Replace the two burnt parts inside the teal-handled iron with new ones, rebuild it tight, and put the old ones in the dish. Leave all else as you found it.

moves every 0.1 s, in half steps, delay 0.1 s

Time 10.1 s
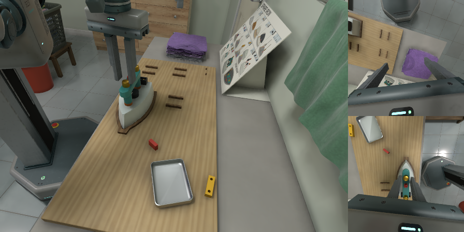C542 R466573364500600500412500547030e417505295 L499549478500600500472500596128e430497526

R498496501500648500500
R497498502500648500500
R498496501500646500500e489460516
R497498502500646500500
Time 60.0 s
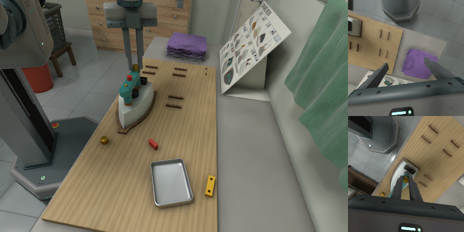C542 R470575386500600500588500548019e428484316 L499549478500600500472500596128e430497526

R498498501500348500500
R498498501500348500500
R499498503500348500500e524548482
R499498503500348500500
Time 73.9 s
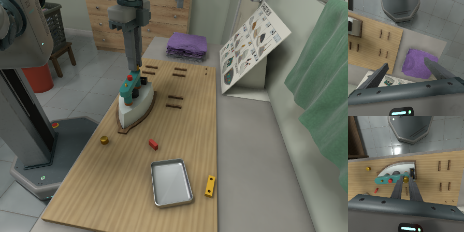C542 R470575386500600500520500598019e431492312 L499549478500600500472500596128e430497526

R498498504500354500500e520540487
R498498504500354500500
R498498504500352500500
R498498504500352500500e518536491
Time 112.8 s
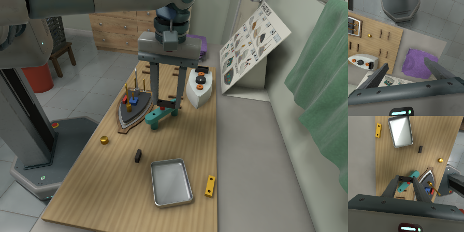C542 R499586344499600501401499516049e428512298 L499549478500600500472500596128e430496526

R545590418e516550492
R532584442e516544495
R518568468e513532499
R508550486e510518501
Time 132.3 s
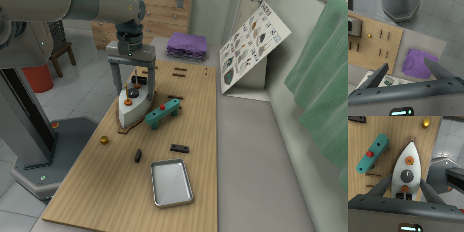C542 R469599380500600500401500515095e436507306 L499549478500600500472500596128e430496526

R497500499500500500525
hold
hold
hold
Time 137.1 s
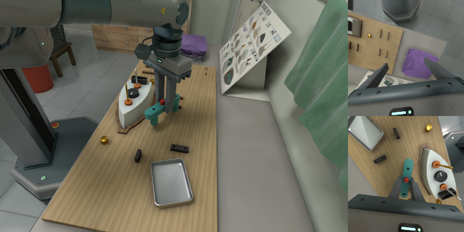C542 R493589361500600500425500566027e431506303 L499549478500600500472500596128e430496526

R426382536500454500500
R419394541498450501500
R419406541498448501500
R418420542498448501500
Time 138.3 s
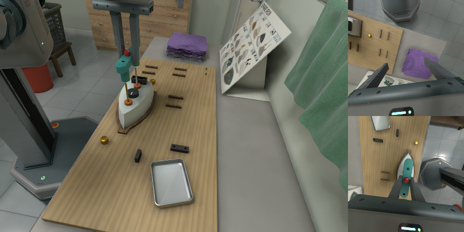C542 R468564374500600500401500516027e423498302 L499549478500600500472500596128e430497526

hold
R498506501
R498516501
R497522502
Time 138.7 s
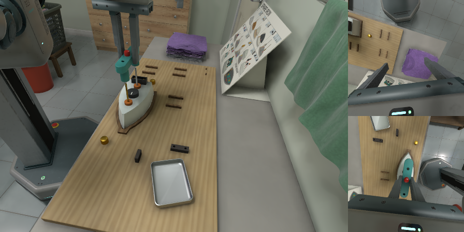C542 R468564374500600500401500516027e423498302 L499549478500600500472500596128e430496526

R497522502
R496514500e509514499
hold
R498502501
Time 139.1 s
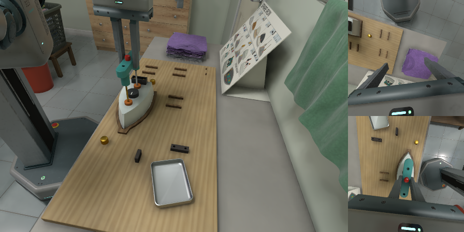C542 R468568374500600500401500516027e424500301 L499549478500600500472500596128e430497526

R498498501500498500500
hold
hold
hold
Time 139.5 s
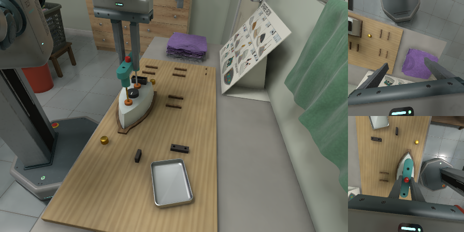C542 R468568374500600500401500516027e424500301 L499549478500600500472500596128e430497526

R497516502
R497538502
R496558500
R497576499
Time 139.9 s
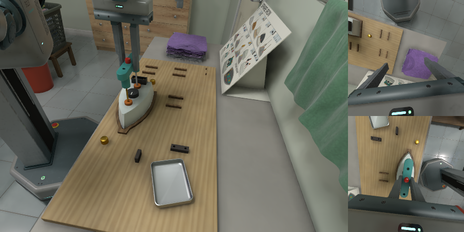C542 R468569374501600500401501516027e424501301 L499548478500600500472500596128e430496526

R498590501
R499594498
R498542501
hold
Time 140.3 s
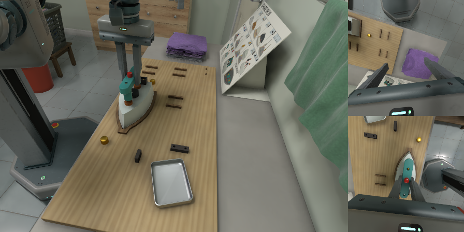C542 R468582374499600500401499516027e427505301 L500549478500600500472500596128e430497526

hold
hold
hold
R498498501
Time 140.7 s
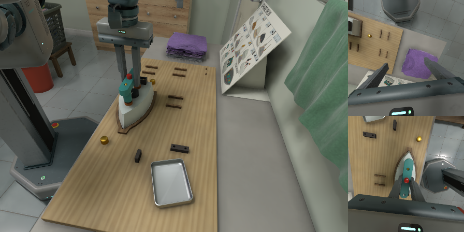C542 R468583374500600500401500516027e427505300 L499549478500600500472500596128e430497526

hold
R497500502
R498506501
R498510501
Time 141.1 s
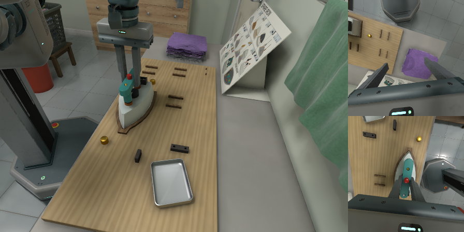C542 R468583374500600500401500516027e427505300 L499549478500600500472500596128e430497526

hold
hold
hold
R498504501500500500519
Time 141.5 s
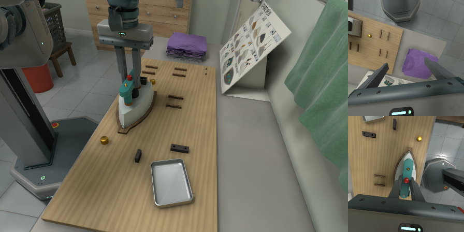C542 R468583374500600500401500516027e427506300 L499549478500600500472500596128e430497526

hold
hold
hold
R497480502
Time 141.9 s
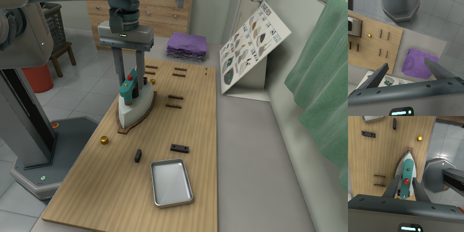C542 R468584374500600500401500516046e427506300 L499549478500600500472500596128e430497526

R497454502
R497422499e490476506
R496396498499498498500e484468508
R489398479499480498500e475490490
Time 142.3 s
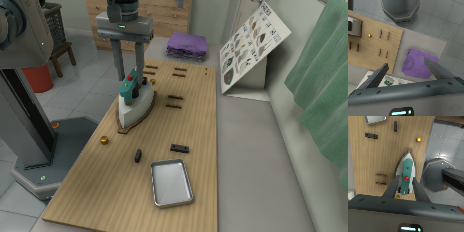C542 R468575374500600500401500515046e425503300 L499549478500600500472500596128e430497526

R475422445500448500500
R461464411498418501487
R453504386498396501500
R448538379498390501500
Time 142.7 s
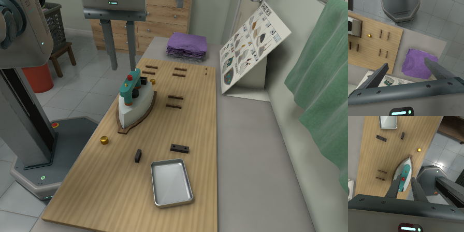C542 R464566363500600500402500481033e418512292 L499549478500600500472500596128e430497526

R450562381498390501500
R456570398498406501500
R467566424498430501500
R476554449497452499500
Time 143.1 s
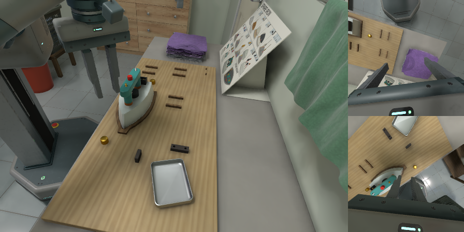C542 R457576346500600501425501434033e410541283 L499549478500600500472500596128e430497526

R482546464497466499500
R485542472497470499500e479568492
R486544473498472501500e474554492
R487566471498472501500e461556491
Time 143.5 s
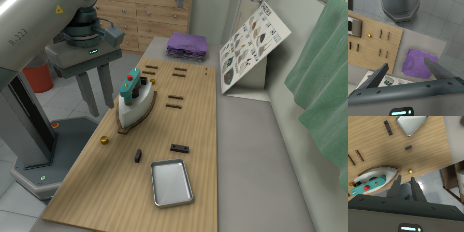C542 R455583341500600500439500421033e407554281 L499549478500600500472500596128e430497526

R487586471498474501500e451566490
R489590479500482500500e457562496
R493574488e465542496
R495546496499496498500e476520496
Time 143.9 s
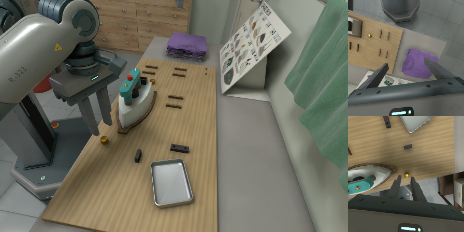C542 R453596337500600500448500415033e400563280 L499549478500600500472500596128e430497526

Re490506499
hold
R497500502
R498498501500500500500
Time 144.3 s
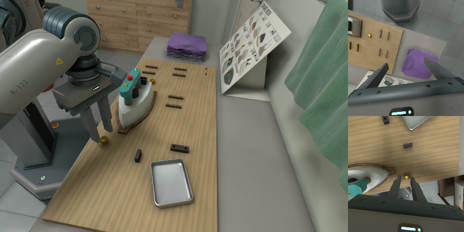C542 R453600336500600500449500414033e399564280 L499549478500600500472500596128e430497526

hold
R498504501
R497518502
R498530504
R497534502
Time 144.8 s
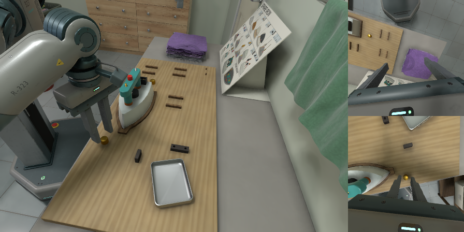C542 R453601336500600500449500414033e398565280 L499549478500600500472500596128e430497526

R498526501
R498516501
hold
hold
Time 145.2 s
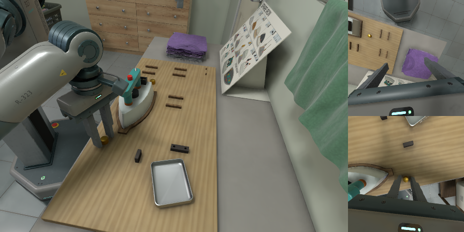C542 R453605337500600500449500414033e397567280 L499549478500600500472500596128e430497526

R498498501500500500467
hold
hold
hold
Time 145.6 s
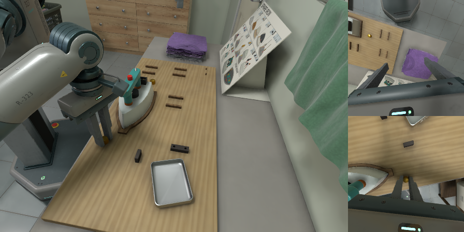C542 R453606337500600500449500414020e397567280 L499549478500600500472500596128e430497526

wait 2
R497470502
R498438504500498500500
R502398511500488500500
R508376521500472500500
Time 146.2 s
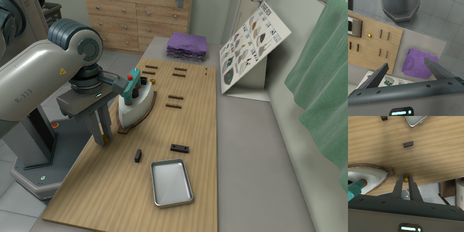C542 R453601337500600500449500414020e400564280 L499549478500600500472500596128e430497526

R517368543500446500500
R526372561500420500500
R534386582500396500500
R542404594500378500500e576344542
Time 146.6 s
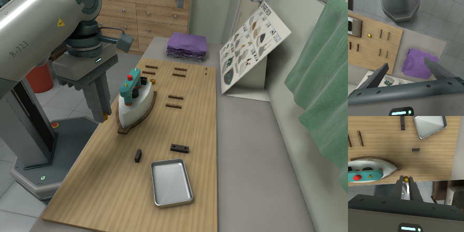C542 R457581343500600500477500403020e410543282 L499549478500600500472500596128e430497526

R544428602500372500500
R543452600502374499500
R536480581502398499500
R524500558502426499500
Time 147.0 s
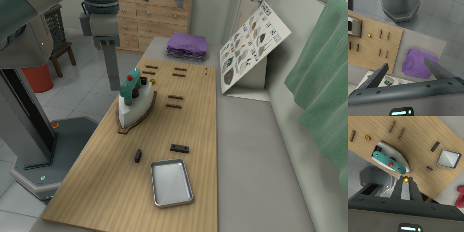C542 R464570358500600499543499410020e421522290 L499549478500600500472500596128e430497526

R513508532502458499500
hold
hold
hold
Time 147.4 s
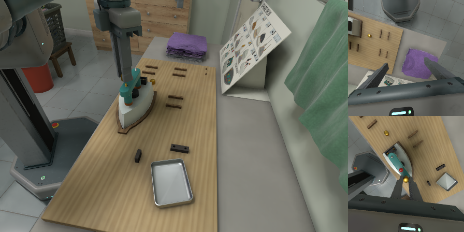C542 R466571364500600500564500423020e423520293 L499549478500600500472500596128e430497526

hold
R498508501
R498518501
R497524499
R496522500
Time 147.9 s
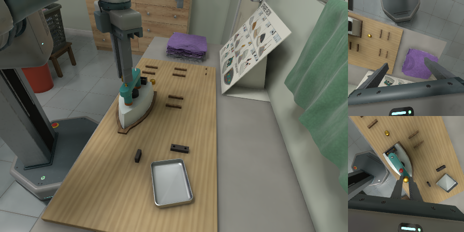C542 R467573364500600500564500423020e424521292 L499549478500600500472500596128e430497526

R496514500
R497506502
hold
hold
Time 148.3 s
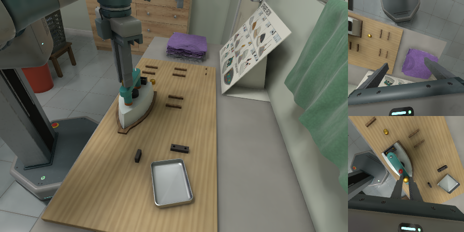C542 R466575364500600500564500423020e423521292 L499549478500600500472500596128e430497526

R498502501500546500500
R498502501500592500500e503502501
R498502501500632500500
R498502501500648500500
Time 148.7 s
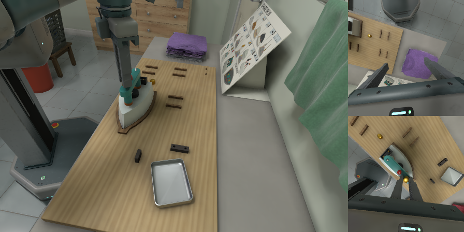C542 R466575364500600500533500406020e423521292 L499549478500600500472500596128e430497526

R498500501500652500500
R498500501500654500500e498492501
R498500501500654500500
R498500501500656500500
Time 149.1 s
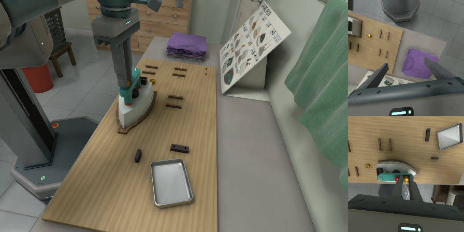C542 R466575364500600500444500417020e423520292 L499549478500600500472500596128e430497526

R498500501500654500500
R498500501500654500500e498488504
R498500501500654500500
R498500501500654500500e499492503
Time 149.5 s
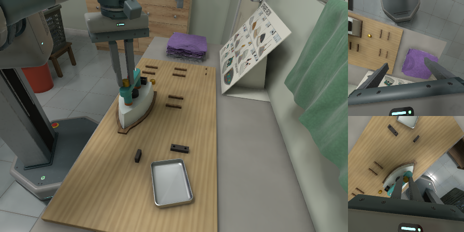C542 R466575364500600500403500475020e422518292 L499549478500600500472500596128e430497526

R498500501500654500500
R498500501500654500500
R498500501500654500500e499486506
R498500501500654500500
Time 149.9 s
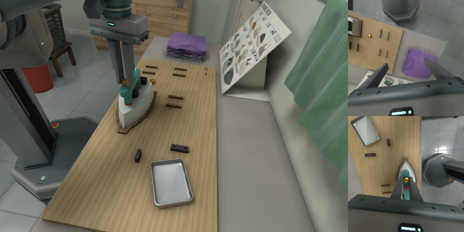C542 R466575364500600500417500555020e421516292 L499549478500600500472500596128e430497526

R498500501500654500500
R497500502500654500500e499486506
R497500502500654500500
R497500502500652500500
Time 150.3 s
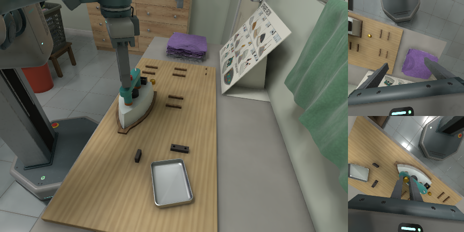C542 R466575364500600500485500599020e420514293 L499549478500600500472500596128e430497526

R497500502500652500500
R497500502500652500500e495476508
R497500502500654500500
R497500502500654500500e495478508
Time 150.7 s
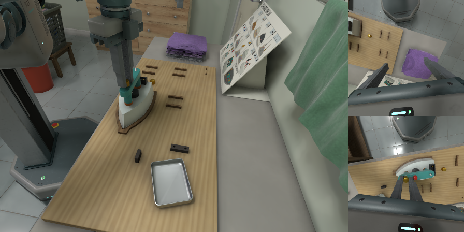C542 R466575364500600500571500571020e419510293 L499549478500600500472500596128e430497526

R497500502500654500500
R497498502500646500500
R497496502500608500500
R497494502
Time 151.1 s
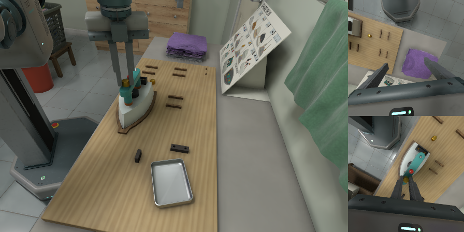C542 R466575364500600500599500511020e417506295 L499549478500600500472500596128e430497526

hold
hold
R497492502500502500500
hold
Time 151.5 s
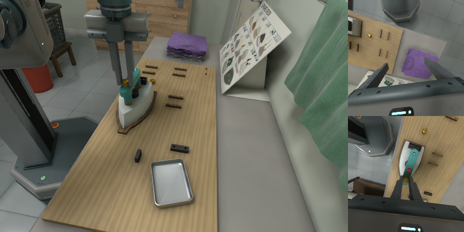C542 R466575364500600500600500500020e417505295 L499549478500600500472500596128e430497526

hold
R497494502500500500510
hold
hold
hold
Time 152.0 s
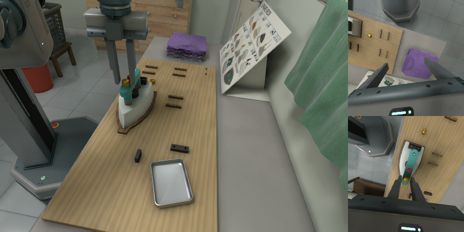C542 R466574364500600500600500500030e416504295 L499549478500600500472500596128e430497526

R500498500500498500500
R498490501500484500500e506506499
R498480501500464500500e506508499
R497482502500430500500
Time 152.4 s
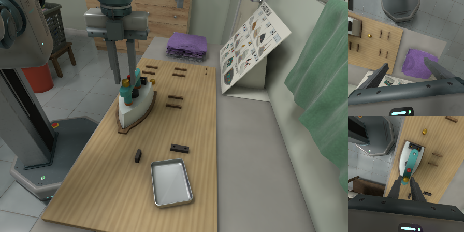C542 R466574364500600500600500507030e417505295 L499549478500600500472500596128e430497526

R498486501500398500500
R498494501500374500500
R498496501500362500500e514526496
R497498499500358500500
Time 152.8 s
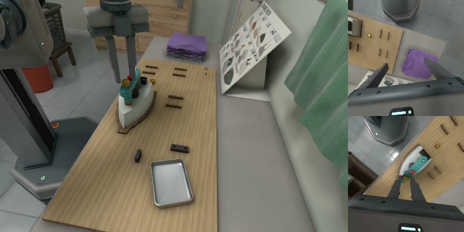C542 R467572364500600500572500569030e418508294 L499549478500600500472500596128e430497526

R496498500500356500500
R496498500500356500500
R497498502500356500500e513518499
R497498502500356500500
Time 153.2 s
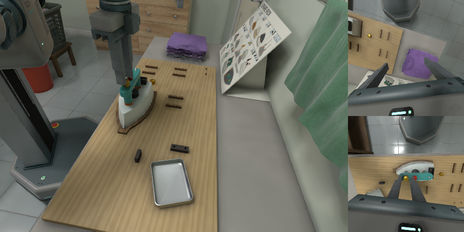C542 R466572364500600500512500599030e419512293 L499549478500600500472500596128e430497526

R498498501500356500500
R498498501500356500500e512516500
R498498501499358498500
R498498501499358498500
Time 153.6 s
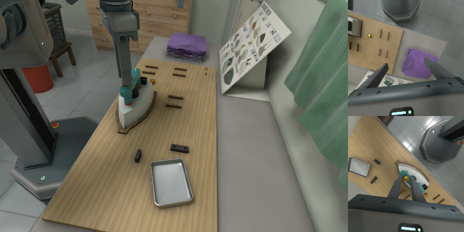C542 R466572364500600500439500579030e421514293 L499549478500600500472500596128e430497526

R498498501499358498500e510514501
R498498501500356500500
R497498502500356500500
R497498502500356500500
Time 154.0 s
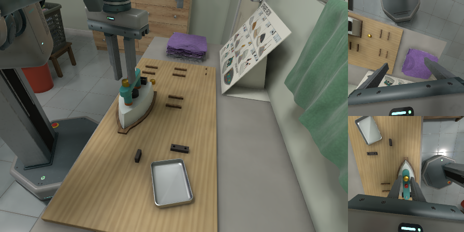C542 R467572364500600500401500514030e422517293 L499549478500600500472500596128e430497526

R497496502500356500500e510514501
R498496501500356500500
R498498501500356500500
R498498501500358500500
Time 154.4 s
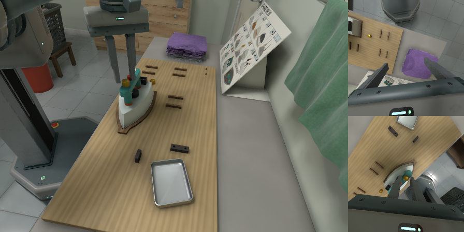C542 R467572364500600500420500440030e423518292 L499549478500600500472500596128e430497526

R497498502500358500500
R497496502500358500500e507510500
R497498502500356500500
R497498499500356500500
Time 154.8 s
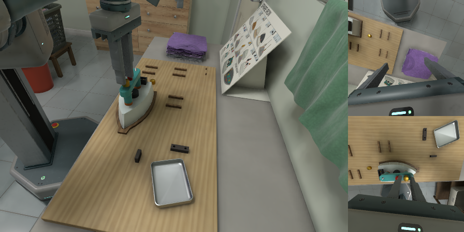C542 R466572364500600500485500401030e423520293 L499549478500600500472500596128e430497526

R497500499500360500500
R498508501502384499500
R497518502502414499500
R497518502500450500500
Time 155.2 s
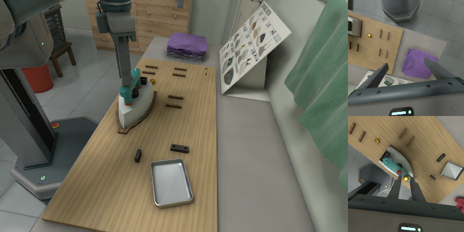C542 R466573364500600500549500413030e423521292 L499549478500600500472500596128e430497526

R498512501500474500500
R498502501
R498498501500498500470
hold
